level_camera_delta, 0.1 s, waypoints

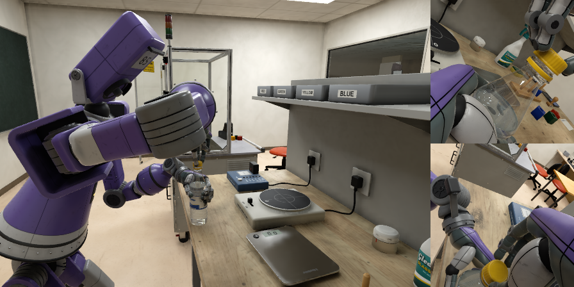R -57 235 804, 0 100 0, 21 0 98, 28, tips 14 26 124, 23 69 125, 5 68 124, -10 43 56. L -60 344 778, 0 25 -97, -100 0 0, 24, tips 16 -28 122, 22 -68 124, 5 -66 124, -12 -74 121. Camera 459, 0 21 98, 100 0 0

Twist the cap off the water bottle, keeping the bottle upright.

R500502500500536500504t500496500i500504500m500504500r500500501 L500504500500499500485t498471490i499517496m499510496r500507498
